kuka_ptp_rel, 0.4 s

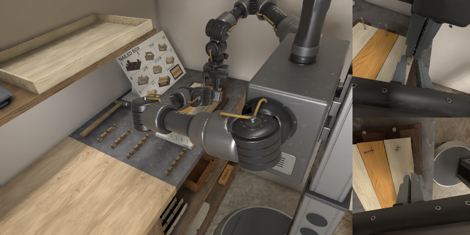R joints 111 41 -116 126 -71 6 73, 435 -274 929, 0 0 -100, -99 -17 0, 3. L joints 78 -3 -106 96 -12 -22 -94, 431 -259 906, 14 -86 -49, -99 -16 0, 18. Torso joints 705. Base. Camera -36 672 1589, 48 -62 -62, -83 -56 -9

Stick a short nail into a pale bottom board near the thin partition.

R: GRIP(0.0)
L: PTP_REL {A1 0.10, A2 0.04, A3 0.09, A4 -0.08, A5 -0.10, A6 0.16, A7 0.07}
